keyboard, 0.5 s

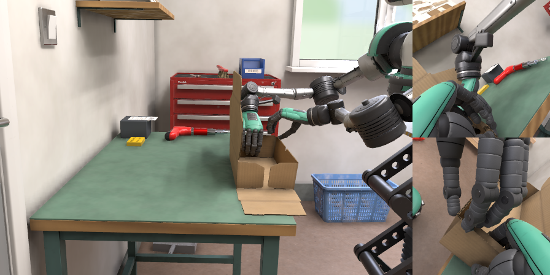R 175 348 1317, -1 100 0, 8 1 -100, 3, tips 15 38 123, 20 56 125, 4 55 124, -13 55 121, -27 55 110. L 246 283 1316, -50 81 31, 69 59 -43, 19, tips 16 -29 125, 21 -63 125, 4 -63 125, -12 -63 122, -28 -65 109. Base. Camera 1152, 0 22 97, 100 -2 0

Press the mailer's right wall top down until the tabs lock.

R> x3 L> a9 x3 thumb -1 0 0
